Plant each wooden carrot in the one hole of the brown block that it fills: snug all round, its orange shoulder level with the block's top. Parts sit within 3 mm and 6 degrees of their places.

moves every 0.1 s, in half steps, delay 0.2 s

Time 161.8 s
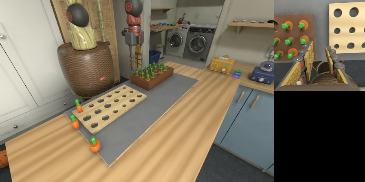C533 R493568413500600500432501427029e437419452

R407498423
R409498422
R411498421
R409500422
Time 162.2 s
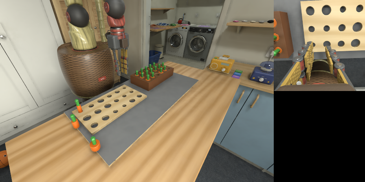C533 R474568397501600501432501427029e430418447

R409500422
R409500422
R409498422
R410500423
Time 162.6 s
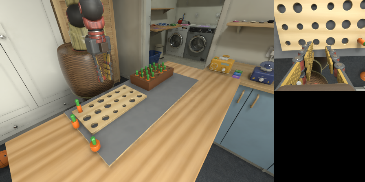C533 R458568383501600501432502427029e424418441

R412500422
R416504429
R427508436
R452518459
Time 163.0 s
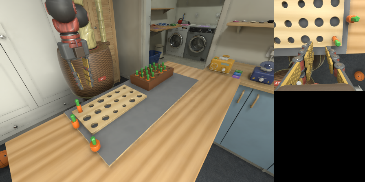C533 R437569365501600501432502427029e418420432

R478526483
R495518499
hold
R498496501
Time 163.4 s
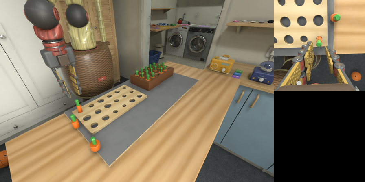C533 R428573358501600501432501427029e415423425

hold
R499500503
R500510504
R500520504
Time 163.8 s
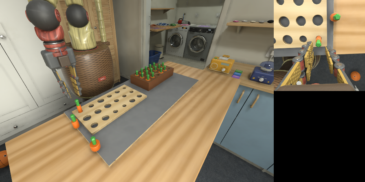C533 R428574358500600501432500427029e415424424

R500528504
R500532504498500501471
R500530504
R501520502
